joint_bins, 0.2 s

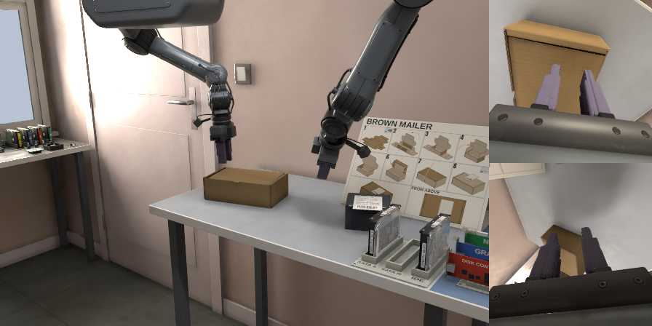R joints 47 75 -124 112 22 -14 -13, 300 -312 961, 52 36 -77, -79 -13 -60, 32. L joints 60 22 -102 79 -58 -22 57, 427 95 926, 3 -5 -100, 100 7 2, 30. Torso joints 672. Base. Camera -906 -747 1307, 84 48 -25, 49 -87 -3

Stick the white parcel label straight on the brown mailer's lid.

117 141 123 126 147 139 114 86 128 128 128 128 128 128 128 82 128 128 128 128
